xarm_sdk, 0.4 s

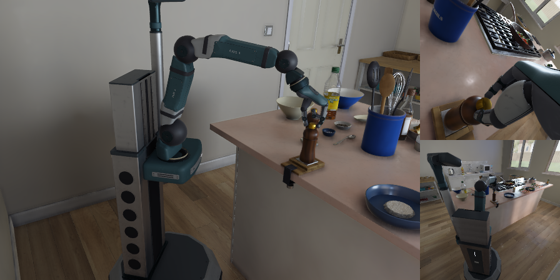R 593 -68 163, 0 0 -100, 99 -15 0, 15, tips 16 25 125, 16 66 126, 7 44 70. Base. Camera 457 -1208 578, -18 90 -41, 98 20 2
arm.set_servo_cartesian([592.9, -67.6, 162.8, 179.9, 0.0, 81.1])
arm.set_gripper_position(134)
arm.move_thumb(16.3, 24.7, 124.9)
arm.move_index(15.6, 65.7, 125.9)
arm.move_middle(6.6, 43.9, 70.0)
base.move(0.0, 0.0, 0.0)

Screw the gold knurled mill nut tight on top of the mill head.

arm.set_servo_cartesian([592.9, -67.8, 162.8, 179.9, -0.1, 81.2])
arm.set_gripper_position(22)
arm.move_thumb(1.0, 34.2, 124.6)
arm.move_index(30.5, 56.7, 125.5)
